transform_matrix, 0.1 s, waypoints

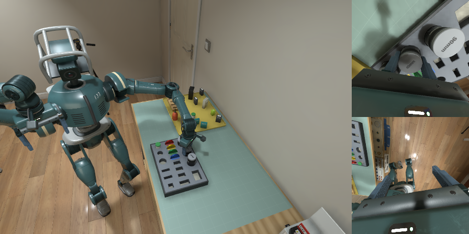R 355 -218 455, 0 0 -100, 0 -100 0, 110. L 510 354 63, 0 0 -100, 23 -97 0, 52. Base. Camera 1002 -220 984, -54 52 -66, 68 73 2
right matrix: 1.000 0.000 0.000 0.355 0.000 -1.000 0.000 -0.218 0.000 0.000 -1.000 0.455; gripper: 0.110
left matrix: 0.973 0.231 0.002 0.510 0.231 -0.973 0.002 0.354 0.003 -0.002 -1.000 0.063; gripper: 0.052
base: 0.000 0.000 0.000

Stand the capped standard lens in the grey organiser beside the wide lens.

left matrix: 0.972 0.236 0.002 0.510 0.236 -0.972 0.003 0.354 0.003 -0.003 -1.000 0.062; gripper: 0.062
base: 0.000 0.000 -0.001
